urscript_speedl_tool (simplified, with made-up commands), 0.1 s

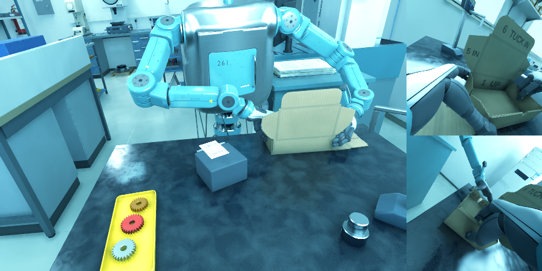R 203 441 754, 22 98 -1, 98 -22 1, 3, tips 16 33 124, 20 55 124, 6 47 63. L 393 436 757, -91 41 -5, -5 0 100, 96, tips 15 22 118, 21 -118 117, 4 -115 121. Base. Camera 477, -4 48 88, 100 8 0

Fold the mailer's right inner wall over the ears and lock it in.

right: speedl(in_tool([-0.003, -0.005, 0.016, 0.07, 0.01, -0.01]), a=5)
right: rq_move(249)
right: set_thumb([-0.005, -0.060, 0.015])
right: set_index([-0.005, 0.047, 0.018])
right: set_middle([0.000, 0.014, 0.005])
left: speedl(in_tool([0.000, 0.000, 0.000, 0.00, 0.00, 0.00]), a=5)
left: rq_move(0)
left: set_thumb([0.000, 0.000, 0.000])
left: set_index([0.000, 0.000, 0.000])
left: set_middle([0.000, 0.000, 0.000])
set_base([0.000, 0.000, 0.00])
